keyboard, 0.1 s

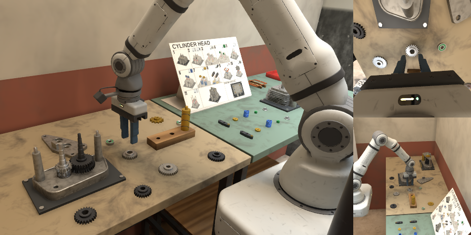R -117 428 766, 1 100 0, -70 1 71, 34. Base. Camera 496, 2 42 91, 100 -6 0

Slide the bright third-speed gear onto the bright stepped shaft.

> f4
